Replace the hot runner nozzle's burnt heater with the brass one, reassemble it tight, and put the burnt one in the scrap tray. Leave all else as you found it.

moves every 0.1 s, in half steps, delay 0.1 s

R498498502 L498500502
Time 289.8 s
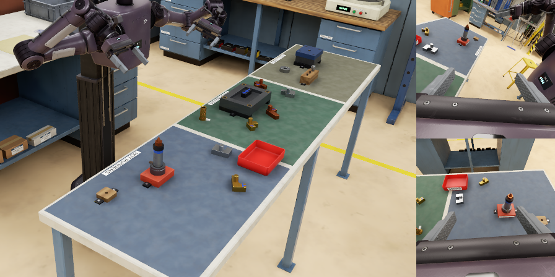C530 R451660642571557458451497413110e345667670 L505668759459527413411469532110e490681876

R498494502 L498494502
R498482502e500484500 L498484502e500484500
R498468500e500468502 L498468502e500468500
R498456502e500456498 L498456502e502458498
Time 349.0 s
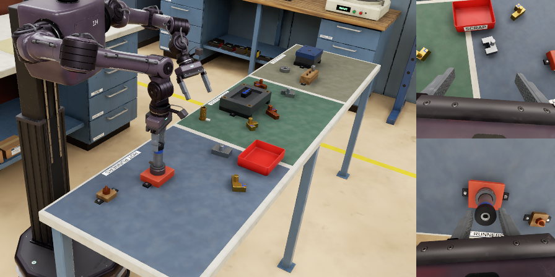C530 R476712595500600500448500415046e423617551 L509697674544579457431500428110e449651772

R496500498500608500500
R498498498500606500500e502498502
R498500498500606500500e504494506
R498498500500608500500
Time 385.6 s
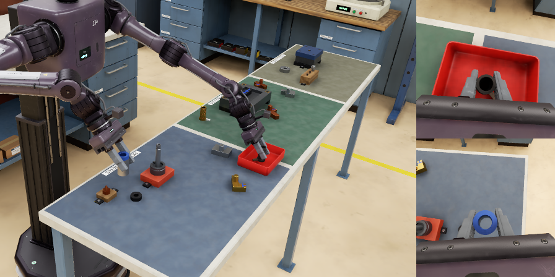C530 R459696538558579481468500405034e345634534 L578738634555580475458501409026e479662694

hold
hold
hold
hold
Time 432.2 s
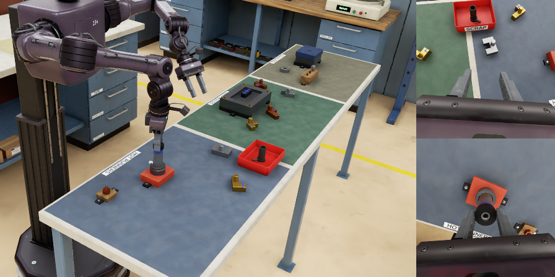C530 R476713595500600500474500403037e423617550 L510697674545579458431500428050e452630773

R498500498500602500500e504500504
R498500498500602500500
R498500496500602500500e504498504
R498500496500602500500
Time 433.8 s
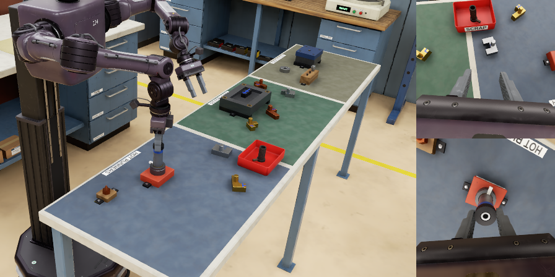C530 R476713595500600500523500597037e423618550 L510697674545579458431500428050e452630773

R494500498500526500500
hold
hold
R496500498502500500510
R496500498502500500509
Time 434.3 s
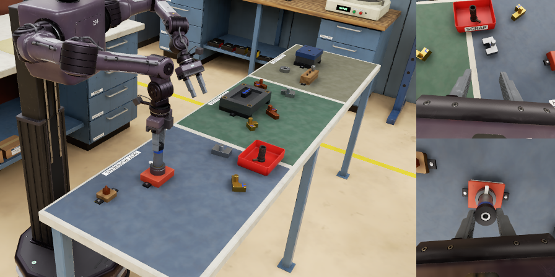C530 R476713595500600500534500594037e423619550 L510697674545579458431500428050e452630773

R496500498500498500500
hold
hold
hold
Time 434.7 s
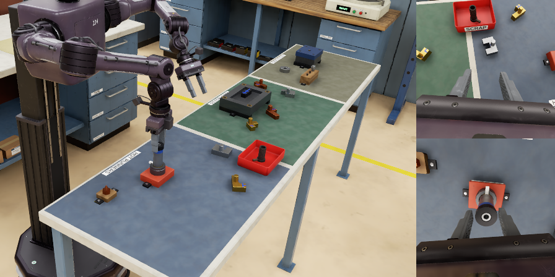C530 R476713594500600500534500594046e423619550 L510697674545579458431501428050e452630773

R498498500500484500500e502490504
R496498500500446500500
R496498500500412500500
R496498500500400500500e504478510
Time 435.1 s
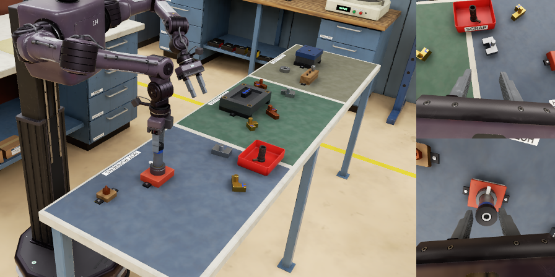C530 R476713595500600500507500600046e423616551 L510697674545579458431500428050e452630773

R498500500500398500500
R498498500500398500500
R498498498500398500500e504478512
R498498498500398500500
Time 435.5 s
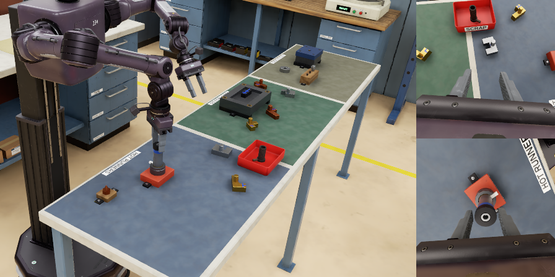C530 R476713595500600500435500576046e424611553 L510697674545579458431500428050e452630773

R496500500500400500500e504476514
R496500500502400500500
R498498498500398500500
R498498498500398500500e504492508
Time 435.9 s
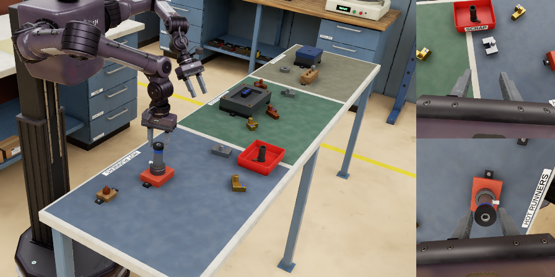C530 R476713595499600500400499510046e424606555 L510697674545579458431500428050e452630773

R496498498500398500500
R496500498500400500500e502504500
R498500500500400498500
R498500500502400500500e502502500
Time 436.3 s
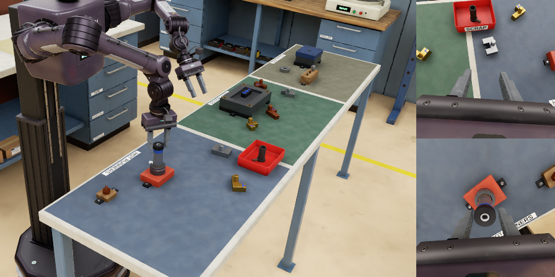C530 R476713595500600499422499438046e424606556 L510697674545579458431500428050e452630773

R498498500500398500500
R498498498500398500500e502504500
R496498498500398500500
R496500498500398500500e500504498
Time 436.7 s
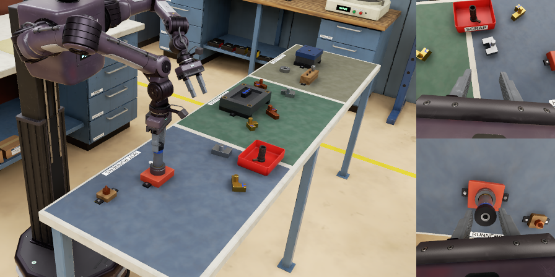C530 R476713595500600500487500401046e424605556 L510697674545579458431500428050e452630773

R498498500500398500500e502506498
R498498500500400500500
R498498500502400500500e502502500
R496500500502398500500
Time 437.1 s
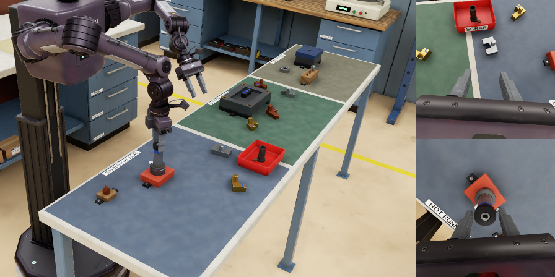C530 R476713595500600500560500420046e424605556 L510697674545579458431500428050e452630773

R496500498500398500500e500506498
R496498498500398500500
R498498498500416500500e500506496
R498498500500454498500
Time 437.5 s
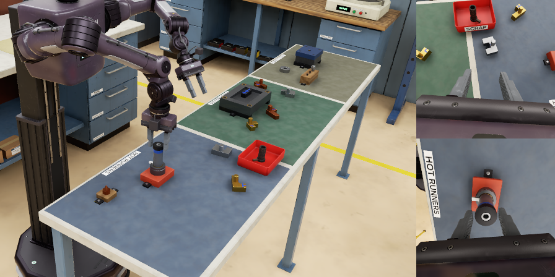C530 R476713595500600500599500483046e424606555 L510697674545579458431500428050e452630773

hold
hold
hold
R498498498500500500460
R498498498500500500460
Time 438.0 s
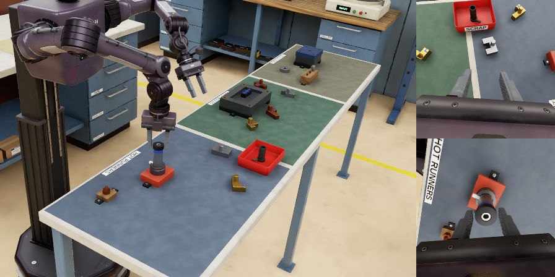C530 R476713595500600500600500495046e424606555 L510697674545579458431500428050e452630773

R498500500500500500460
R496500500500500500460
R496500500500500500490
R496500500500500500490
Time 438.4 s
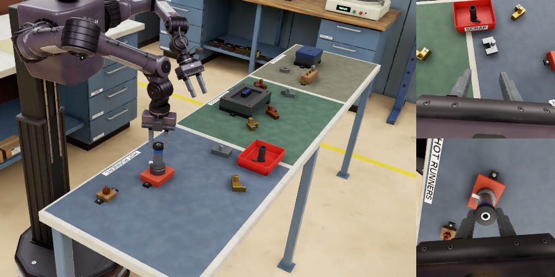C530 R476713595500600500600500495037e424606555 L510697674545579458431500428050e452630773

R496500500500516500490
R496500500500556500500
R496500500500588500500
R496500500500600500500
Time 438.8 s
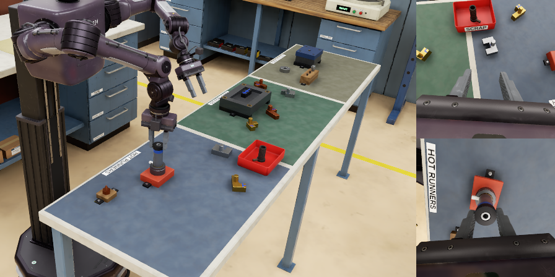C530 R476713595500600500591500459037e424609554 L510697674545579458431500428050e452630773

R498500500502602500500
R498500500500602500500
R498500498500602500500
R498500498500602500500
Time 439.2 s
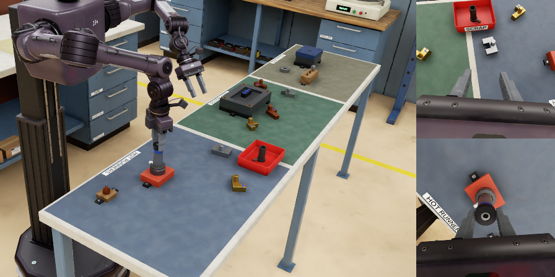C530 R476713595500600500537500407037e423615551 L509697674545579458431500428050e452630773

R498500498500602500500e500518494
R498500498500602498500
R498500498500602498500e502500502
R498500498500602500500
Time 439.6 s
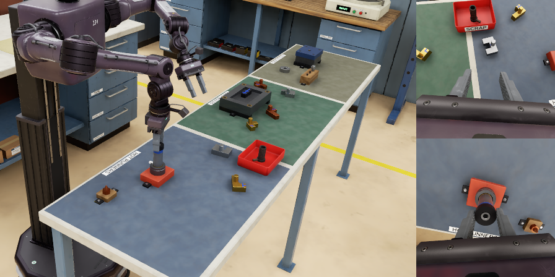C530 R476713595500600500462500408037e423617550 L510697674545579458431500428050e452630773

R498500498500602500500e504494506
R498500496500602500500e504492506
R498500496500602500500
R498500496500602500500e502500502
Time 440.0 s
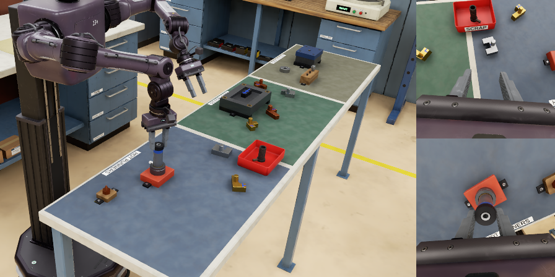C530 R476713595500600500408500461037e423617550 L510697674545579458431500428050e452630773

R498500496500602500500
R496500496498602500500e504500504
R496500496498602500500e504496504
R496500496500602500500
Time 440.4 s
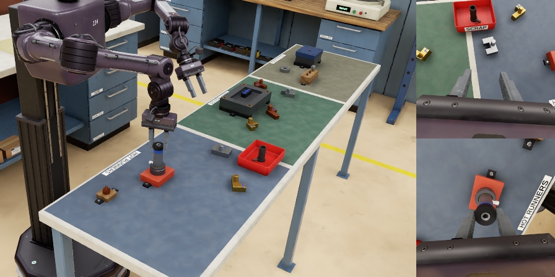C530 R476713595500600500407500536037e423617550 L510697674545579458431500428050e452630773

R496500496500602500500e504500504
R496500496500602500500e504496506
R496500496500602500500e504502504
R494500496500602500500e504500504
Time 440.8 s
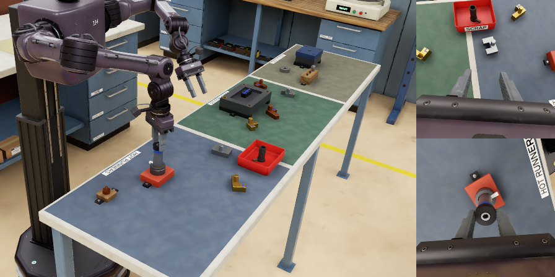C530 R476713595500600500459500591037e423617550 L510697674545579458431500428050e452630773

R494500498500604500500
R494500498500602500500e502516498
R494500498500586500500
R494500498500546500500
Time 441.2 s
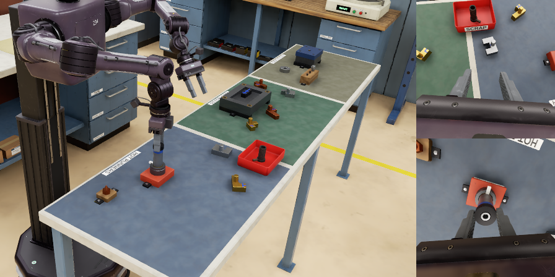C530 R476713595500600500530500595037e423619549 L510697674545579458431500428050e452630773

hold
hold
R494500498500500502510
R494500498500500502509
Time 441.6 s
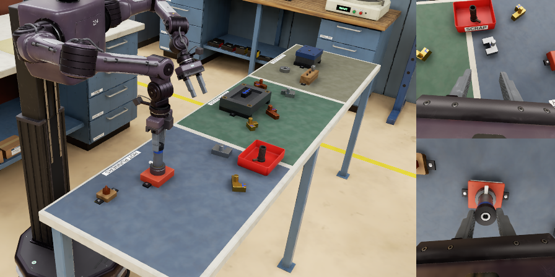C530 R476713595500600500536500593037e423620549 L510697674545579458431500428050e452630773

hold
R494500498500498500500
hold
hold
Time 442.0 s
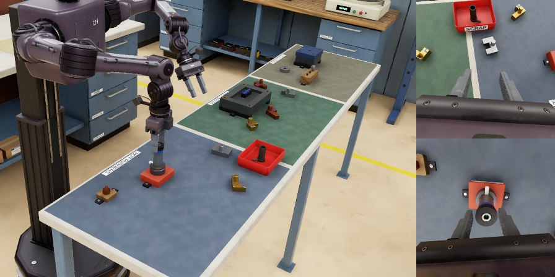C530 R476713594500600500536500593046e423620549 L509697674545579458431501428050e452630773

R498500500500496500500
R500500500500464500500
R498498500500420500500e506482510
R498498500500398500500
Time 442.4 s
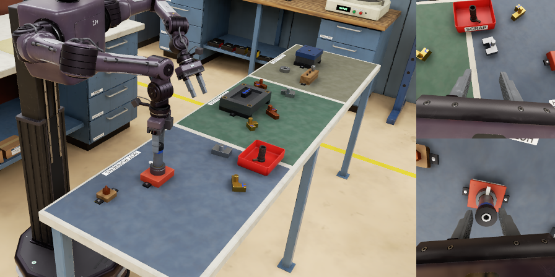C530 R476713595499600500507500600046e423618550 L510697674545579458431500428050e452630773

R496498500500392500500e504476510
R496498498500392500500
R498498498500392500500e504476512
R498500500500392500500
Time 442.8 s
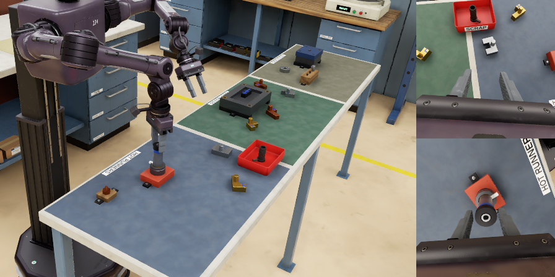C530 R476713595499600500432500573046e424613552 L510697674545579458431500428050e452630773

R498498500500392500500
R496498500500392500500e504474514
R496498498500392500500
R498498498500392500500
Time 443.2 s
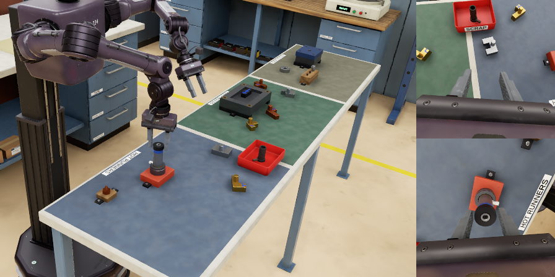C530 R476713595500600499400500500046e424608555 L510697674545579458431500428050e452630773

R498500498502392500500e502494506
R498500498502392500500
R496500498500394500500e502502500
R496498500500392498500
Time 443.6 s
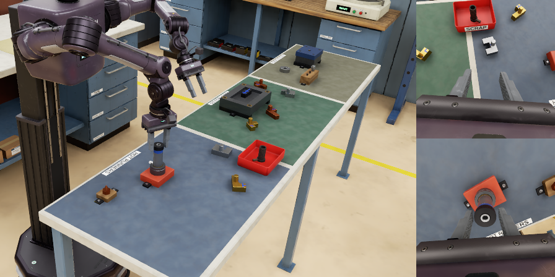C530 R476713594500600500432499427046e424606556 L510697674545579458431500428050e452630773

R496498500500392498500e500504498
R498498500500392500500
R498500498500392500500e502506500
R498498498500392500500
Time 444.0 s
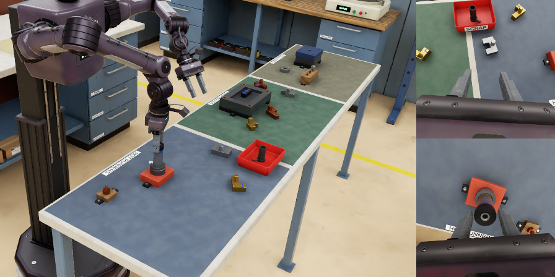C530 R476713595500600500507500400046e424606556 L510697674545579458431500428050e452630773

R496500498500392500500e502504500
R498498500500392500500
R498498500500392500500e502506498
R498498500500392500500
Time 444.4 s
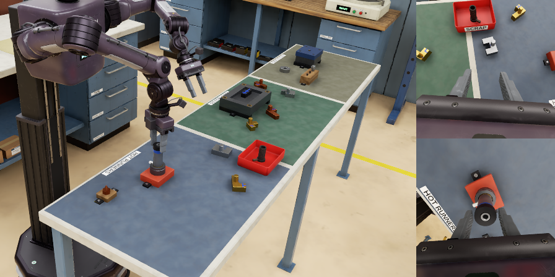C530 R476713595500600500578500437046e424606556 L510697674545579458431500428050e452630773

R496500498502396500500e500504498
R496498498502430500500
R496500498500472500500
hold
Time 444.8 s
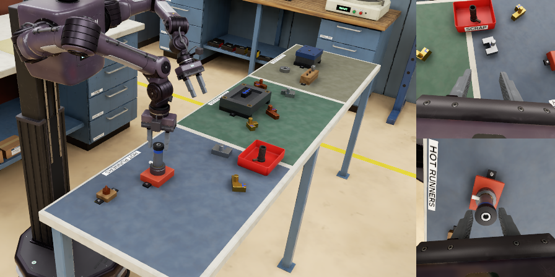C530 R476713595500600500599500485046e424606556 L510697674545579458431500428050e452630773

hold
R498498498500502500460
R498498498500502500460
R498498500500500500460
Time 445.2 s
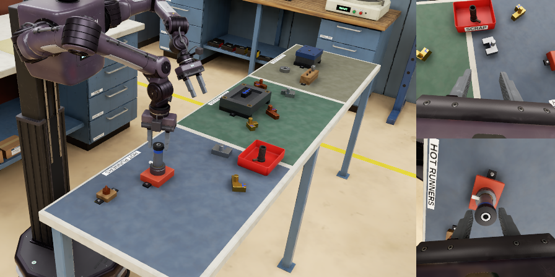C530 R476713595500600500599500484041e424606556 L510697674545579458431500428050e452630773

R496498500500500500460
R496500500500502500500
R496500500500536500500
R496500500500580500500
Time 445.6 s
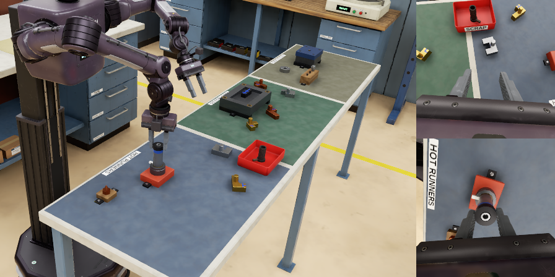C530 R476713595500600500596500474037e424606555 L510697674545579458431500428050e452630773

R498500500500604500500
R498500500500608500500
R498500500500608500500
R498500498500610500500
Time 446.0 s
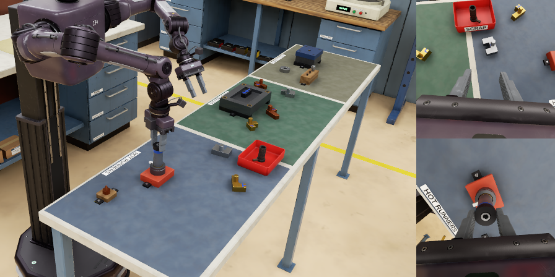C530 R476713595500600500548500412037e423612552 L509697674545579458431500428050e452630773

R498500498500610500500
R498500498500608500500e502520496
R498500498500608500500
R498500498500610500500e504500504
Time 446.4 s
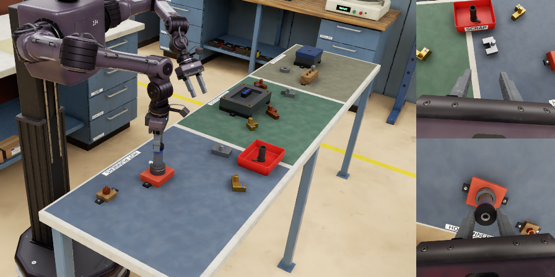C530 R476713595500600500468500405037e423617550 L510697674545579458431500428050e452630773

R498500498500610500500
R498500496498608500500e504498504
R498500496500608500500e504498504
R498500496500608500500
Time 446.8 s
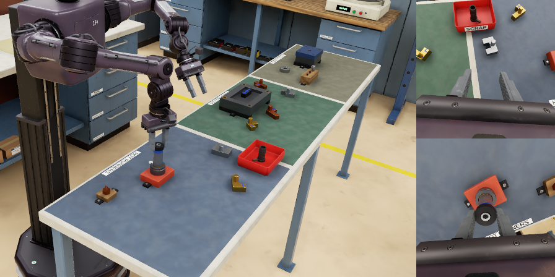C530 R476713595500600500409500459037e423617550 L510697674545579458431500428050e452630773

R498500496500610500500e504502504
R496500496500610500500
R496500496500608500500e504496506
R496500496500608502500e504496504
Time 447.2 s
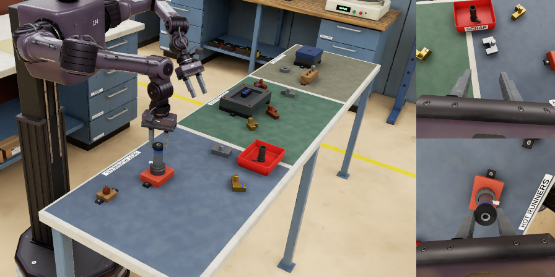C530 R476713595500600500408500539037e423617550 L510697674545579458431500428050e452630773

R496500496500610502500e504498504
R496500496500608502500e504498504
R494500496500594502500
R494500496500576502500
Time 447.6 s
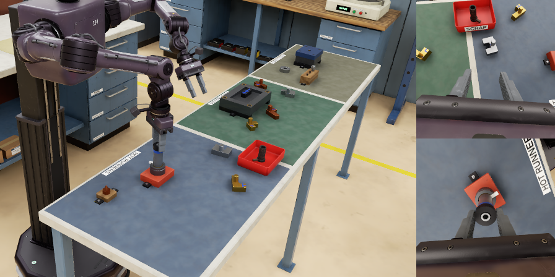C530 R476713595500600500462500593037e423618550 L510697674545579458431500428050e452630773

R494500498500560502500e504496504
R494500498500550500500e504484508
R494500498500544500500
R496500498500542500500
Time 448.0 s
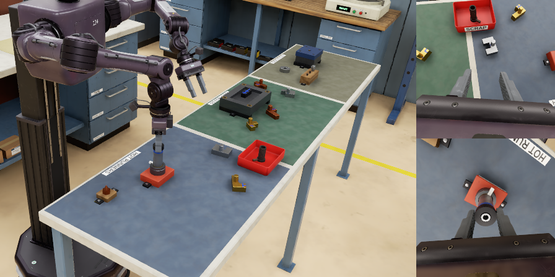C530 R476713595500600500500500600038e423617550 L509697674545579458431500428050e452630773

R498500498500540500500
R498500498500538500500
R498500498500528500500
hold
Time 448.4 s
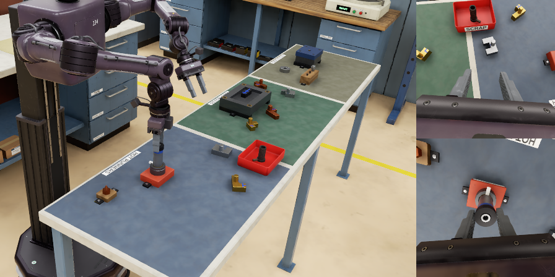C530 R476713595500600500524500597037e423619550 L510697674545579458431500428050e452630773

hold
R498498498500502500510
R498498498500502500509
hold
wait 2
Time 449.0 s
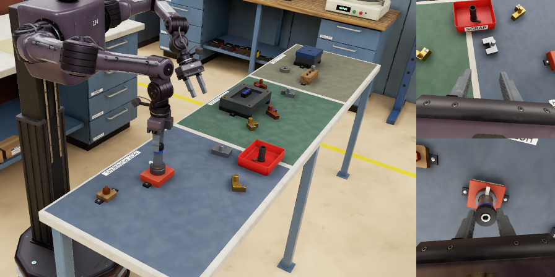C530 R476713595500600500526500597046e423619550 L510697674545579458431500428050e452630773

hold
R496498500
R496484500
R496464498e496478502
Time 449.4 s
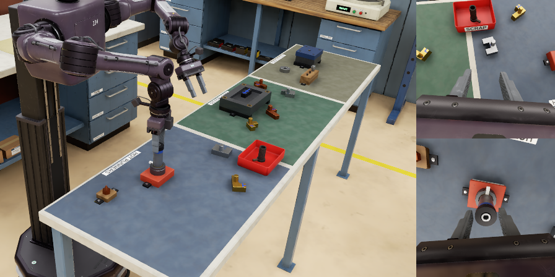C530 R476712595500600500526500596046e423618550 L510697674545579458431500428050e452630773

R486456490500484500500e484458498
R472458480500466500500e472452492
R458472467500450500500e460466479
R451490461502438500500e454482471
